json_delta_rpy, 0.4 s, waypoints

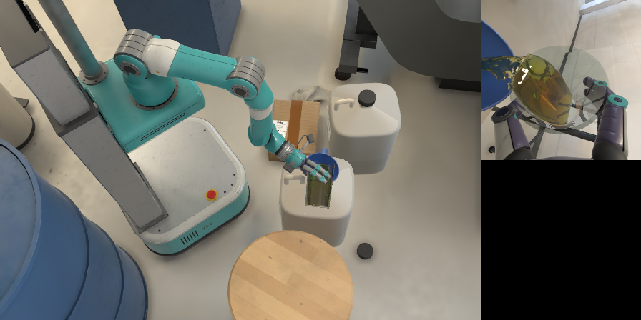R 343 -445 537, 34 -86 -38, -3 -41 91, 67, tips 0 -42 122, 10 38 123, -10 40 123. Camera -82 -907 1857, 17 44 -88, 83 -54 -11

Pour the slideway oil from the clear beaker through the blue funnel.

{"arm": {"position": {"x": 0.9, "y": 0.4, "z": 2.5}, "rotation": {"roll": -1.6, "pitch": 1.2, "yaw": 0.0}, "grip": 0.50, "thumb": {"thumb_x": 0.0, "thumb_y": 27.0, "thumb_z": -3.8}, "index": {"index_x": 0.0, "index_y": -23.7, "index_z": -3.9}, "middle": {"middle_x": 0.0, "middle_y": -24.9, "middle_z": -3.9}}}
